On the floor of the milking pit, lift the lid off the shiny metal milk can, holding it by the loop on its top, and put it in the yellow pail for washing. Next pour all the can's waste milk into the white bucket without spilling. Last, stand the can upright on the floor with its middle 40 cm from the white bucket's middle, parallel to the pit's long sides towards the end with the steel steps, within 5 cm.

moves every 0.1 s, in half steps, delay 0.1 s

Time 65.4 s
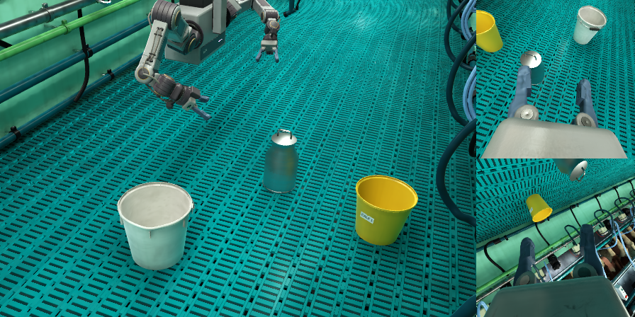C531 R483686636576558530488467594072e446610654 L541688766488552415402508519072e525644867

hold
R500506500 L500506500
R500520500e500518500 L500520500e500518500
R500538500e500538498 L500538500e500536500
R500556500e500554498 L500556500e502550500
R500564500e500560498 L500564500e502556498
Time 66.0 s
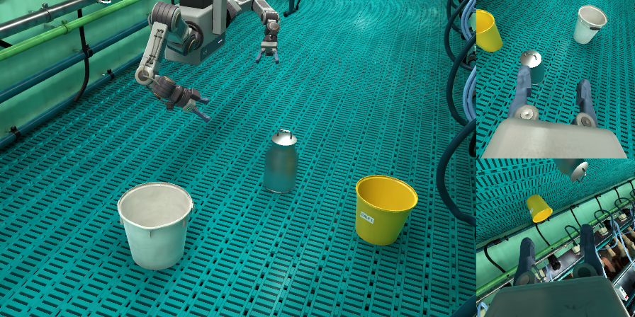C531 R483689636576558530488467594072e446612654 L541690766488552415402508519072e525646867

R500564500e500562498 L500564500e502558500
R500558500e500558500 L500558500e500560500
R500544500e501548506 L500544500e496558503
hold
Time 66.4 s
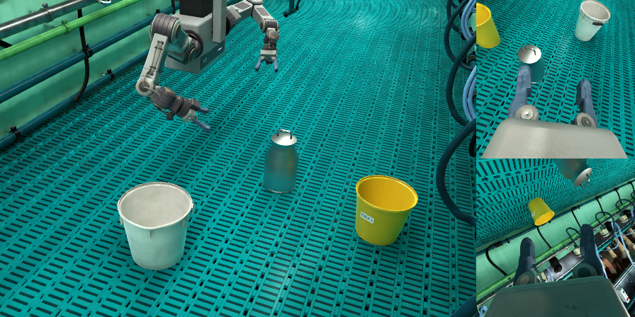C531 R483699636576558530488467594072e446622653 L541700766488552415402508519072e525655867

L500512500
hold
hold
hold
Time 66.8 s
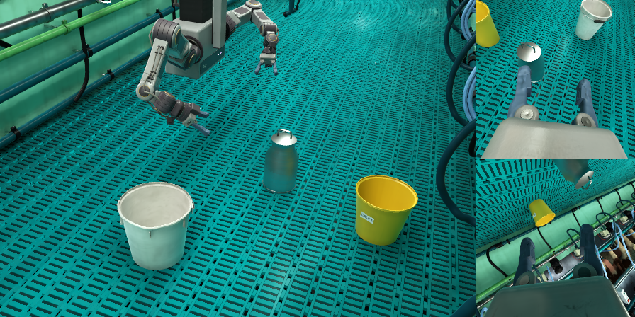C531 R483702636576558530488467594072e446626654 L541704766488552415402508519072e525660867

B501501498
B502504493
B503509485
B505513478
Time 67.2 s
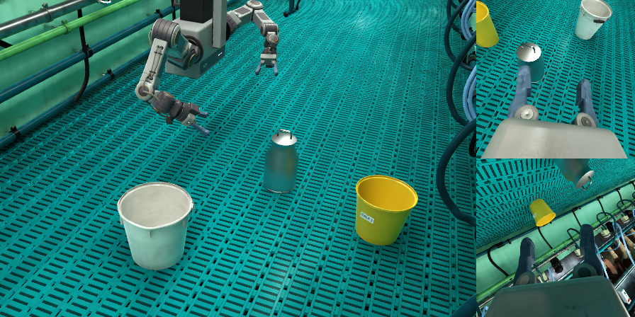C531 R482702637576558529489467594072e446626655 L542704765487552415402508520072e526660867

B507518471
B509521464
B510525457
B512528451
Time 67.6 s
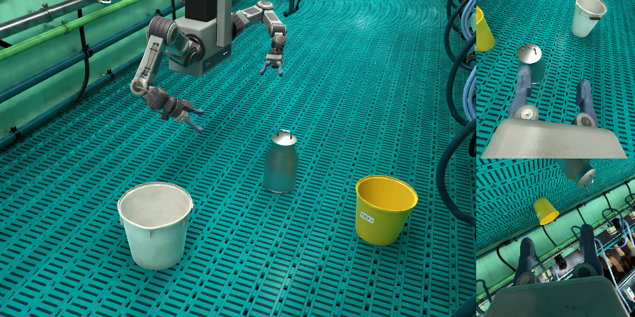C531 R477702642579558522498467594072e442626662 L547704765479552417405508529072e540660867

B514532446
B516535440
B517538435
B518541430
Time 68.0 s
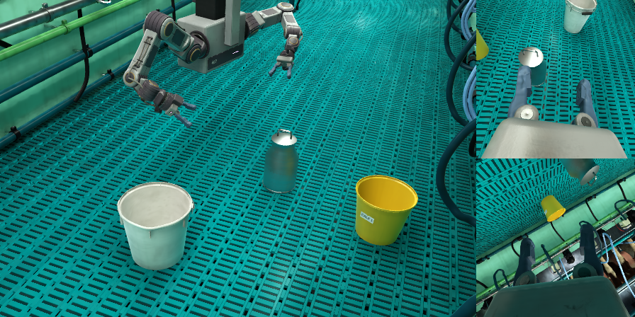C531 R468702651581558509513467593072e437626676 L557704761466552421411508544072e565660864

B519543426
B520545422
B522547419
B523548417
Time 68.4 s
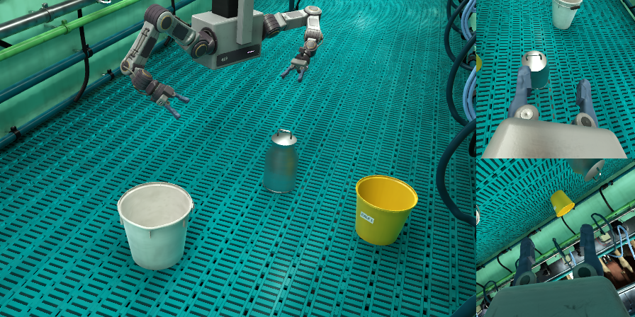C531 R458702667581558491533467588072e433626697 L569704754450552431422508562072e598660853

B523549415
B523550413
B524551412
B524551412
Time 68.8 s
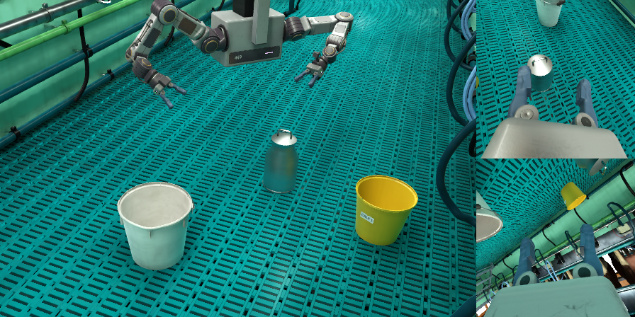C531 R452702686576558471554467577072e435626721 L581704743434552445440508580072e633660832

B524550412
B524550413
B523549415
B522548417
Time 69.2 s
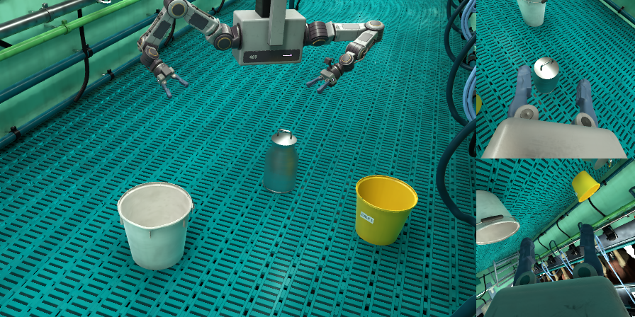C531 R450702707567558453572467561072e443626745 L590704729423552464462508592072e663660802

B521546420
B521545423
B520543426
B518540430
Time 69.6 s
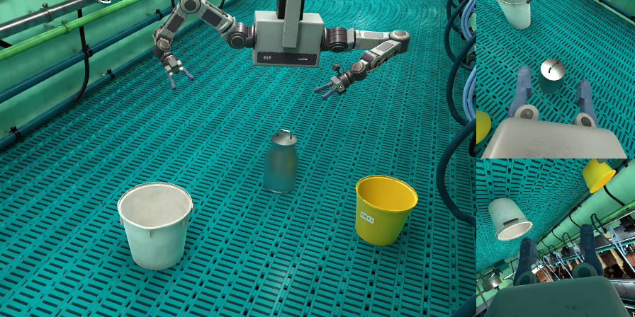C531 R453702726554558439584467543072e456626764 L595704715416552483485508598072e683660768

B516537436
B515535441
B514532446
B512528452
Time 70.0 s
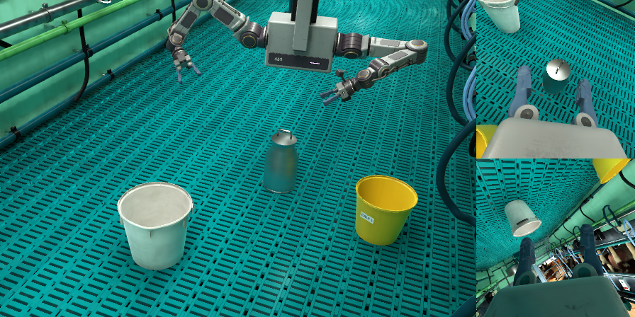C531 R459702739542558430590467527072e469626778 L596704703414552498503508600072e693660738

B510524459
B508520465
B507516472
B505513479
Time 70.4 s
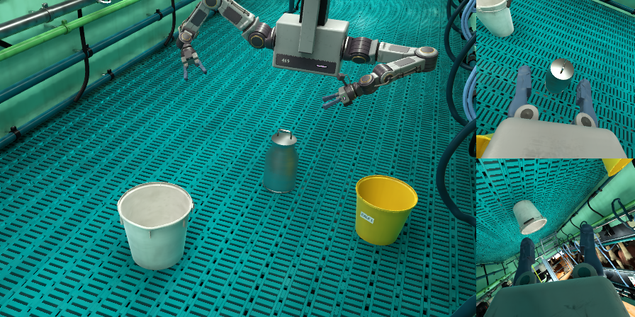C531 R464702747534558426593467516072e479626785 L596704696415552508514508599072e696660718

B503509486
B502504493
hold
hold
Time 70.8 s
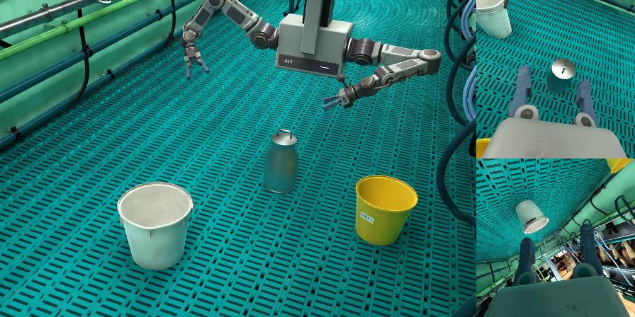C531 R466702749531558424593467513072e483626787 L596704693415552511518508598072e696660710

hold
hold
hold
hold
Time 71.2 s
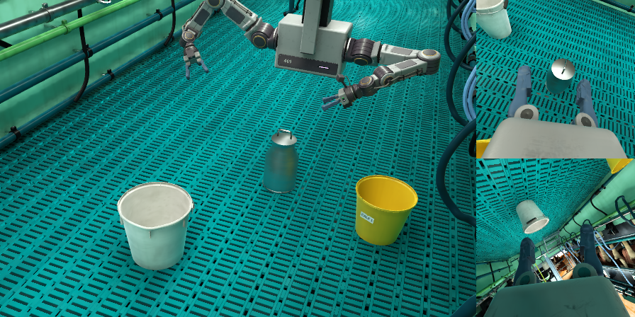C531 R465702750531558425593467513072e482626787 L595704693415552511518508598072e696660710

hold
L491506504499502496491
L483516509498504490483
L469530518496506478500
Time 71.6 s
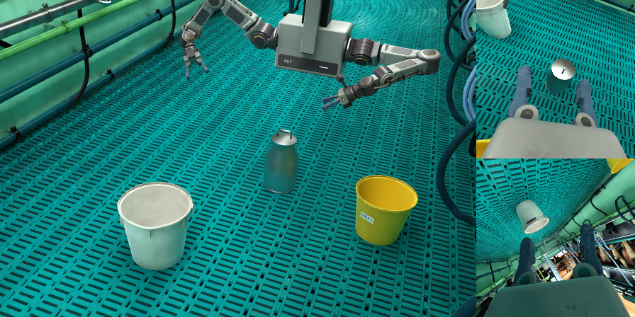C531 R465702750531558425593467513072e482626787 L595704694416552511518508598069e696659710

L452544528494510469480
L438558537492514461500
L427566545492516457489
L420570550491518453500
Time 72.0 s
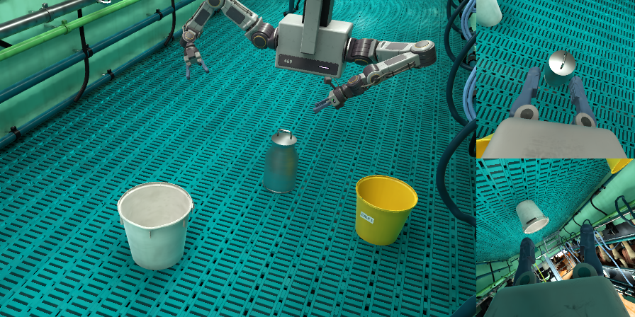C531 R465702750531558424593467513072e482626787 L588711698426566514525508597044e684647698

L421572552493520453494
L424568550493520454500
L432560546494518460500
L444546537496514468500
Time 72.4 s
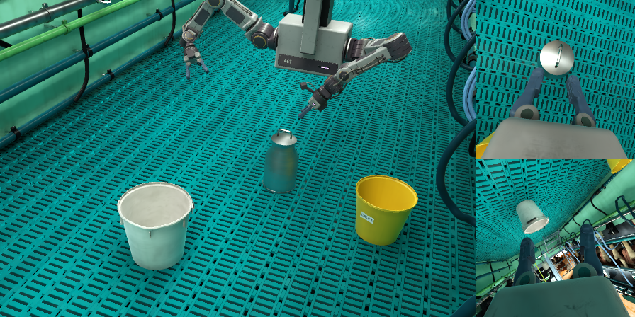C531 R465702750531558424594467513072e482626787 L575722705447583517536504593035e653637685

L460534526497510476500
L479520516
L489510508498504492500
hold
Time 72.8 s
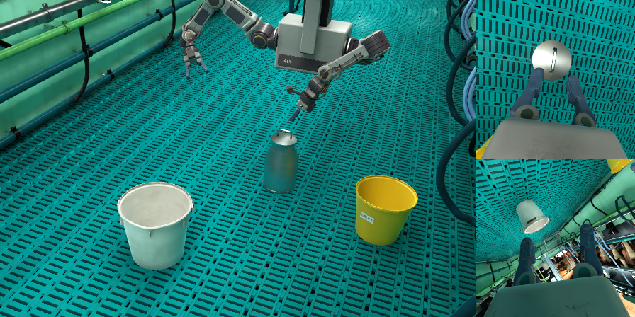C531 R465702750531558425593467513072e482626787 L569728709459589519542500591035e633636684

hold
hold
hold
L496514501500498500500
L490532502
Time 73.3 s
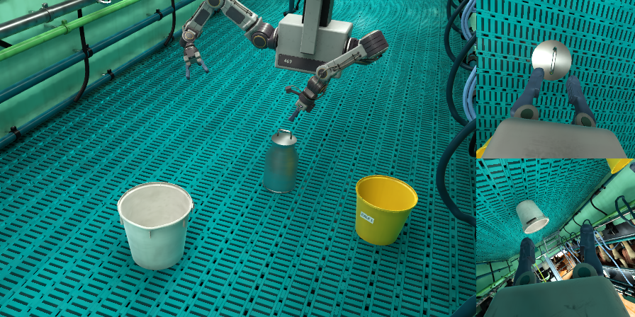C531 R465702750531558424593467513072e482626787 L569728709460590519542500591035e631636685

L478560504500496500500
L467580509500496500500
L463588511
L464582513
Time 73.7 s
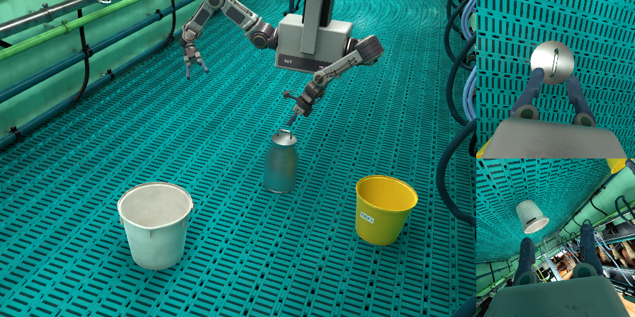C531 R465702750531558424593467513072e482626787 L566735710460590518541500591035e626642683

L474564511
L481544508
L491524506
hold
